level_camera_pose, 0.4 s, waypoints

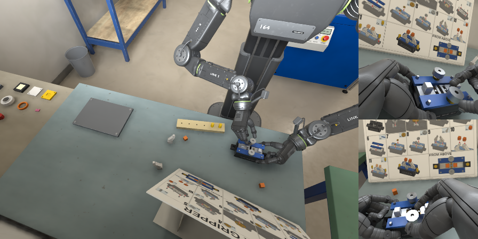R 259 611 307, 54 70 -48, -67 0 -75, 16, tips 12 20 104, 13 59 106, 6 37 62, -8 34 56, -19 33 48. L 291 647 269, -81 53 26, 30 0 95, 37, tips 13 -6 104, 13 -72 106, 5 -37 52, -8 -36 47, -18 -36 43. Base. Camera 677, -1 84 54, 100 1 0
R565653327554570452433500425016t500500500i500500500m500500500r500500500l500500500 L573662317419553526530500595037t500500500i500500500m500500500r500500500l500500500 B500500500

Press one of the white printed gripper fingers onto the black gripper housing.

R544648328548582470446500416015m500500499l501499501 L576659316419553526531500595042t500505500i500495500m500500501l501501500
